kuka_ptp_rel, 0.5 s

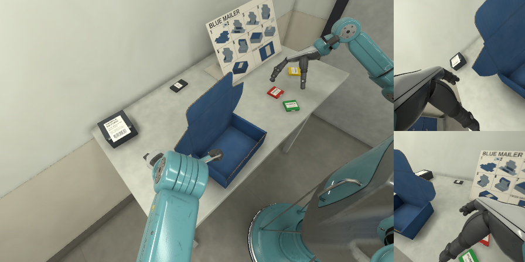R joints 20 37 0 113 67 -86 34, 444 -231 157, -21 61 -77, 98 9 -19, 96, tips 15 -12 123, 21 106 124, 4 106 125. L joints 65 78 -60 131 54 -75 60, 437 328 202, 0 1 -100, -100 -10 0, 96, tips 15 12 123, 21 -105 125, 4 -106 126. Torso joints 360. Base. Camera 215 364 675, 48 -32 -82, -66 -75 -10

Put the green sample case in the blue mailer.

R: PTP_REL {A1 -3.73, A2 4.89, A3 -1.68, A4 -0.77, A5 2.74, A6 4.22, A7 -27.13}
R: GRIP(82.3)
R: SET_thumb({thumb_x 0.1, thumb_y 11.0, thumb_z 1.2})
R: SET_index({index_x -0.1, index_y -10.1, index_z 1.0})
R: SET_middle({middle_x -0.1, middle_y -11.1, middle_z 0.0})
